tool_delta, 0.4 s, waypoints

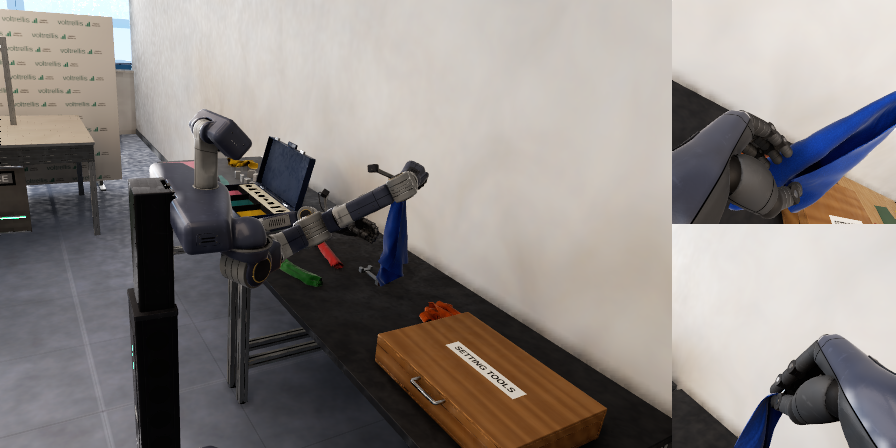R 256 458 1629, 4 65 76, 45 -69 57, 0, tips 14 40 125, 21 51 126, 4 48 126, -13 47 121, -28 48 110. L 169 663 1697, 60 14 -79, -79 0 -61, 30, tips 15 -25 124, 21 -70 125, 4 -70 126, -13 -70 121, -27 -72 109. Base. Camera 1799, 3 35 94, 100 -8 0

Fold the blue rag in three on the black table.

R500500500t503523490i498486494m501493496r500500500l500500500 L515504529484505501501t500501500i500500500m500500500r500500500l500500500 B500500500
